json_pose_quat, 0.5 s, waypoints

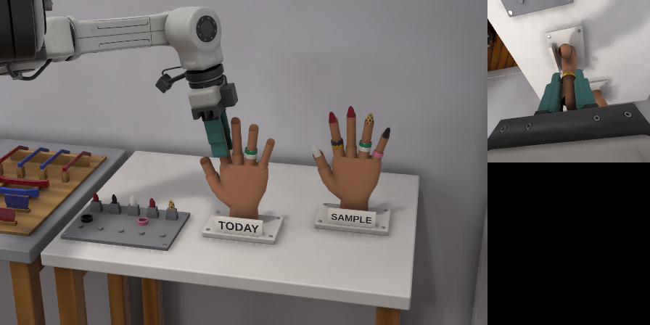R 902 -63 157, 1 -21 -98, 100 8 0, 22. Base. Camera -386 -508 711, 88 27 -39, 30 -95 0
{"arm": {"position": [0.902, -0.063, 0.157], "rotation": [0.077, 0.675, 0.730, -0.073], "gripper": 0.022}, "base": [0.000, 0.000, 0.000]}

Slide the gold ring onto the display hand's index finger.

{"arm": {"gripper": 0.038}}
